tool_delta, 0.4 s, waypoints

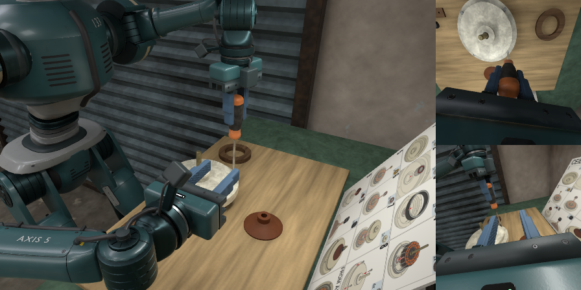R 2 296 433, 50 0 86, 86 0 -50, 44. L 39 284 633, 1 100 1, 72 -1 69, 29. Base. Camera 1318, 0 49 87, 100 0 0

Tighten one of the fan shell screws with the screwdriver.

R499501500500500500500 L499501497500499496471 B500500500
